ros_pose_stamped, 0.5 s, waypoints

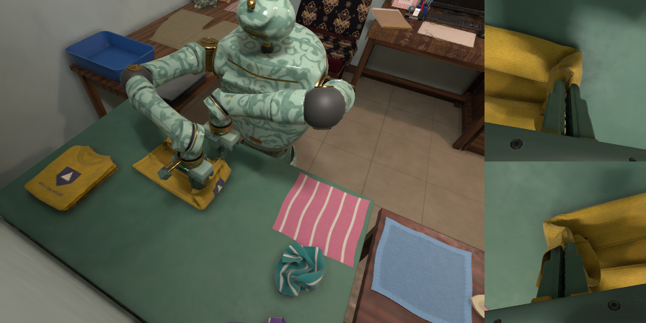R 544 -19 873, 1 0 -100, -8 -100 0, 3. L 399 -17 874, 1 1 -100, 8 100 1, 4. Base. Camera 886 308 1541, -57 -29 -77, -49 87 3
right_pose: {position: {x: 0.5438, y: -0.0193, z: 0.8727}, orientation: {x: -0.999, y: 0.039, z: -0.003, w: 0.002}}
right_gripper: {position: 0.0030}
left_pose: {position: {x: 0.3994, y: -0.0169, z: 0.8743}, orientation: {x: 0.038, y: 0.999, z: 0.003, w: 0.003}}
left_gripper: {position: 0.0037}
base: {forward: 0.0000, left: 0.0000, turn_left: 0.000}

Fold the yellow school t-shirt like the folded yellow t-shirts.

right_pose: {position: {x: 0.5411, y: -0.0703, z: 0.8775}, orientation: {x: -0.999, y: 0.039, z: -0.001, w: 0.000}}
right_gripper: {position: 0.0052}
left_pose: {position: {x: 0.3954, y: -0.0673, z: 0.8801}, orientation: {x: 0.038, y: 0.999, z: 0.001, w: 0.003}}
left_gripper: {position: 0.0000}
base: {forward: 0.0001, left: 0.0004, turn_left: 0.000}
